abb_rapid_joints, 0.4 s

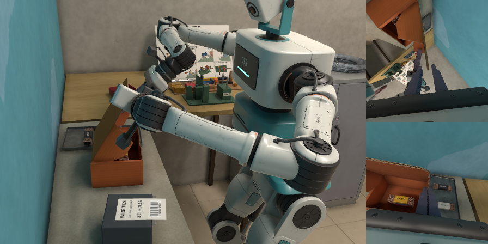R joints 98 28 -95 124 -134 90 96, 520 -68 160, 76 1 -65, 2 -100 1, 2. L joints 77 64 -69 97 -32 55 82, 504 125 264, 15 -95 -27, 86 -1 51, 28. Torso joints 341. Base. Camera 532 988 610, -18 -89 -43, -98 18 4
T_ROB_R: MoveAbsJ [98.1,28.0,-95.2,123.6,-134.0,90.2,96.0], vmax, fine, tool0;
T_ROB_R: g_MoveTo 1.5;
T_ROB_L: MoveAbsJ [76.8,63.5,-69.3,96.9,-31.6,54.6,82.3], vmax, fine, tool0;
T_ROB_L: g_MoveTo 27.5;
Set_torso [340.8];
Set_base [0.0,0.0,0.0];

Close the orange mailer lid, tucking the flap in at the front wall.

T_ROB_R: MoveAbsJ [98.1,28.0,-95.3,123.9,-134.5,90.3,96.4], vmax, fine, tool0;
T_ROB_R: g_MoveTo 0.3;
T_ROB_L: MoveAbsJ [78.5,57.3,-71.8,101.0,-36.7,45.4,88.4], vmax, fine, tool0;
